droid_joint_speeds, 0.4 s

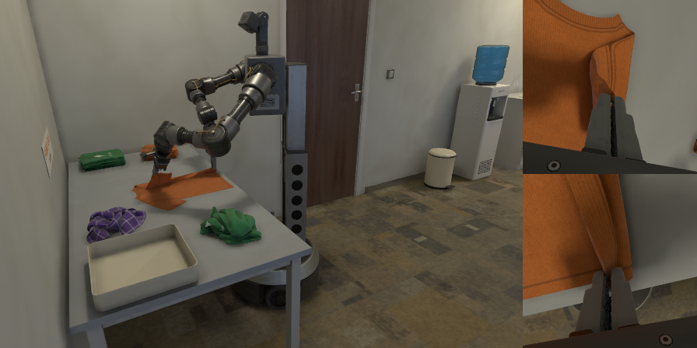R joints 77 -18 -118 93 -69 -14 0, 329 64 823, 2 -4 -100, 38 -93 4, 5. L joints 40 41 -42 91 -61 -24 129, 595 254 880, 41 -41 -81, 26 -81 53, 2. Torso joints 812. Base. Camera 205 1849 1454, -7 -93 -36, -100 8 -2

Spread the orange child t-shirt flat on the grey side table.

[-0.08, -0.07, -0.05, -0.15, 0.03, -0.01, -0.05, 0.94, -0.33, 0.09, 0.10, -0.37, 0.40, 0.59, -0.54, 0.99, 0.000, 0.000, 0.000, 0.000]
